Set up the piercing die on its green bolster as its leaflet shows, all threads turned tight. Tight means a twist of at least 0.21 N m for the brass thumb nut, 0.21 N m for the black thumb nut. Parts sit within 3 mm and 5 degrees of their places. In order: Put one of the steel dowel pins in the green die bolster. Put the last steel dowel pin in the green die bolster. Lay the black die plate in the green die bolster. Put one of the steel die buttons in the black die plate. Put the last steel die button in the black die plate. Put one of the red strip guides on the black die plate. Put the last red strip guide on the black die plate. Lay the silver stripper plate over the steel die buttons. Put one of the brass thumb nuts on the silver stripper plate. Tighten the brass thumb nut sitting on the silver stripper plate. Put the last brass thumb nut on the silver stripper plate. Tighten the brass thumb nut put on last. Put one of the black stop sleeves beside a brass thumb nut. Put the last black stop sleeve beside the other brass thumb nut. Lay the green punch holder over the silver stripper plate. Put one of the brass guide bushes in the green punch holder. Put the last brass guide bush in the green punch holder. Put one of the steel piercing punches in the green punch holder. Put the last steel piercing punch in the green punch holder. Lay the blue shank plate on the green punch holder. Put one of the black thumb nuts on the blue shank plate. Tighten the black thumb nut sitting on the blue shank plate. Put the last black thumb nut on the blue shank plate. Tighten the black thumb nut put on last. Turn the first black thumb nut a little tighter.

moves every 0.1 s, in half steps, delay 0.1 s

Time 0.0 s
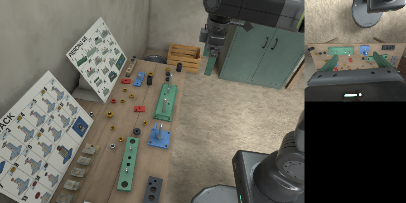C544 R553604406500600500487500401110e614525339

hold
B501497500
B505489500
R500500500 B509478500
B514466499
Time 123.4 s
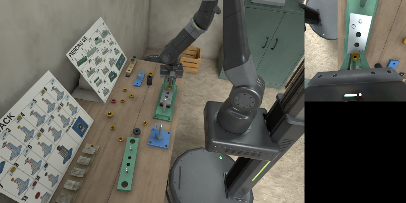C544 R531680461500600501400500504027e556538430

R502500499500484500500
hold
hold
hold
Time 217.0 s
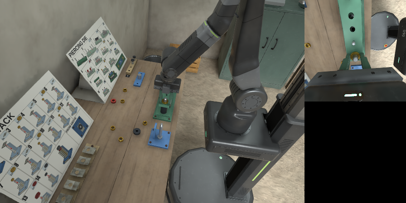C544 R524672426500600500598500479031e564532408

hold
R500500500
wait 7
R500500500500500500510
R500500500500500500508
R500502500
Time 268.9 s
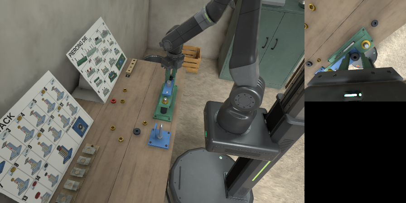C544 R531665461500600500572500569035e569531422

hold
hold
R502500499500500500500
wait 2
R502500499500528500500
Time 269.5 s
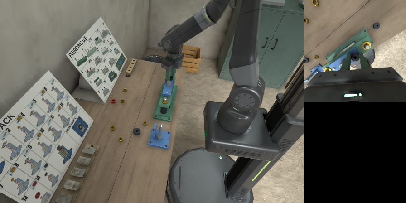C544 R531665461500600500568500574026e569531422

R502500499500560500500
R502500499500588500500
R502500499500606500500
R502500499500614500500
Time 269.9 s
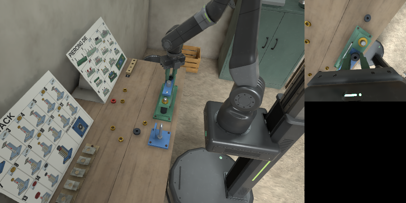C544 R531665461500600500595500533026e569531422

R502500499500614500500
R501500497500614500500
R501500497500616500500
R499500498500616500500
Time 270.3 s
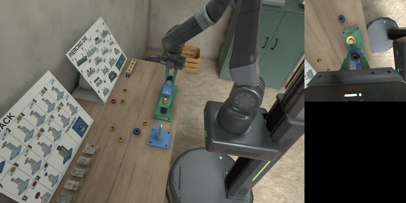C544 R531665461500600500591500460026e569531422

R499500498500616500500
R499500498500616500500
R499500498500614500500
R498500501500614500500
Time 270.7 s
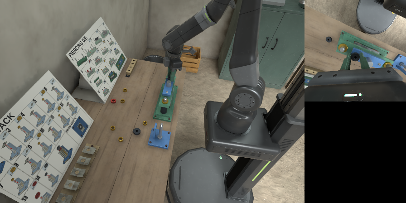C544 R532665461500600500518500402026e569531422

R498500501500616500500
R498500501500616500500
R498500501500614500500
R498500501500614500500
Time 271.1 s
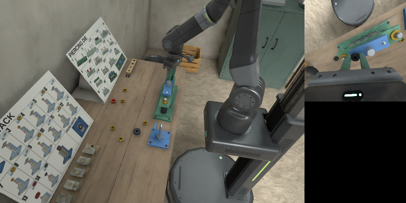C544 R532665461500600500446500416026e569531422

R499500503500616500500
R499500503500616500500
R499500503502614499500
R499500503502614499500
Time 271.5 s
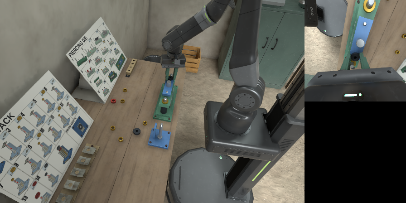C544 R531665461500600499400500497026e569531422

R500500504502616499500
R502500503500616500500
R502500503500616500500
R502500503502614499500
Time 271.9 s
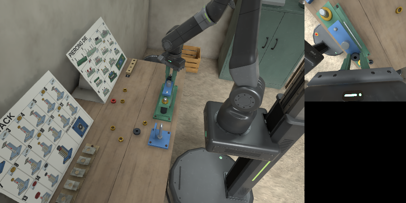C544 R531665461499600499425500566026e569531422

R504500502502612499500
R504500502500598500500
R503500501499580498510
R503500501499554498508
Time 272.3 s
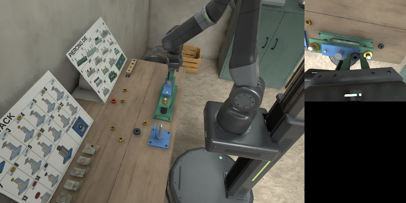C544 R531665461499600500503500600026e569531422

R503500501502528499500
R503500501502486499500
R502498499500446500500
R502498499500414500500
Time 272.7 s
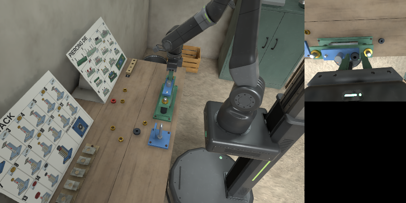C544 R531665461500600500516500599034e569531423

R502500499500396500500
R499500498500386500500
R500500500500384500500
R502498499500384500500
